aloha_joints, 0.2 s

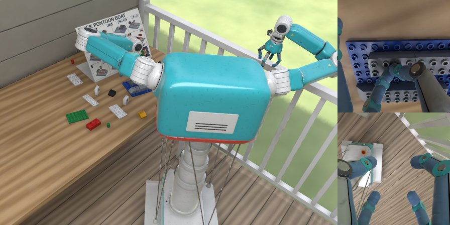R joints 56 85 -22 133 -75 104 14, 332 -328 272, 13 1 -99, -64 -77 -9, 62, tips 0 -38 123, 38 0 123, 0 37 123, -38 0 123. L joints 72 73 -87 110 -94 65 38, 420 325 37, 0 -4 -100, 97 -25 1, 0, tips 0 1 120, 81 0 119, 0 -5 122, -86 0 117. Torso joints 393. Base. Camera -1004 267 1134, 73 -8 -68, -1 -99 10
[1.249, 1.274, -1.518, 1.920, -1.636, 1.128, 0.660, 0.00, 0.000, 0.001, 0.120, 0.081, 0.000, 0.119, 0.000, -0.005, 0.122, -0.086, 0.000, 0.117, 0.972, 1.475, -0.389, 2.323, -1.305, 1.817, 0.246, 0.49, 0.000, -0.038, 0.123, 0.038, 0.000, 0.123, 0.000, 0.037, 0.123, -0.038, 0.000, 0.123, 0.393, 0.000, 0.000, 0.000]

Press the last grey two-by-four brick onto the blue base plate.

[1.257, 1.290, -1.512, 1.939, -1.622, 1.145, 0.661, 0.00, 0.000, 0.005, 0.121, 0.093, 0.000, 0.112, 0.000, -0.002, 0.120, -0.094, 0.000, 0.111, 0.973, 1.477, -0.387, 2.323, -1.302, 1.818, 0.246, 0.49, 0.000, -0.038, 0.123, 0.038, 0.000, 0.123, 0.000, 0.037, 0.123, -0.038, 0.000, 0.123, 0.392, 0.000, 0.000, 0.000]
